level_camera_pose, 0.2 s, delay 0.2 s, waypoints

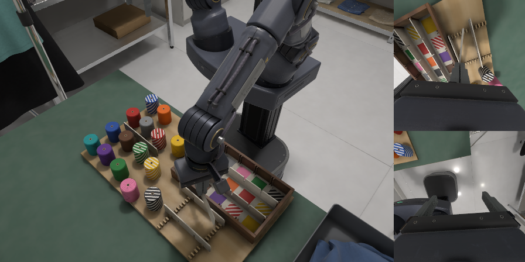R -213 519 1030, 0 100 0, -66 0 75, 110. L 3 649 371, 0 100 0, -94 0 -35, 1. Base. Camera 780, -1 76 65, 100 1 0
R447630507500600500434500575110 L501662343500600500406500465001 B500500500

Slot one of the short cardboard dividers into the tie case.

R447630508500600500434500575110 L505662349500600501400500494000 B499500500
